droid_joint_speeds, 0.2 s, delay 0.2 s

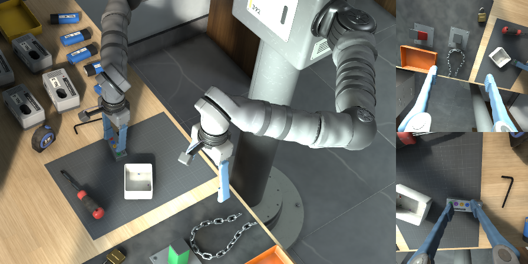R joints 72 19 -84 74 106 -104 85, 595 -75 46, 0 0 -100, 3 -100 0, 44. L joints 94 47 -81 85 138 -128 85, 584 307 283, 0 0 -100, 0 -100 0, 124. Camera 1257 934 1526, -46 -46 -76, -78 62 9

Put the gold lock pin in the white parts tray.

[-0.02, 0.00, 0.00, -0.02, -0.03, 0.03, -0.03, 0.93, 0.00, 0.00, 0.00, 0.00, 0.00, 0.00, 0.00, 0.00]
